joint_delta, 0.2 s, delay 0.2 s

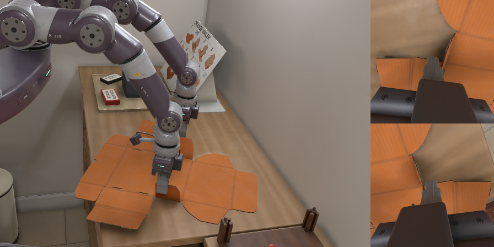R joints -3 57 19 69 0 34 10, 538 -166 64, 0 0 -100, -12 -99 0, 0. L joints -7 65 14 58 0 42 1, 572 126 64, 0 0 -100, -11 -99 0, 0. Torso joints 840. Base. Camera 574 -1072 788, 0 87 -49, 99 5 11

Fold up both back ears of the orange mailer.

R426560479439504521571500 L427539493468504500571500 B500500500
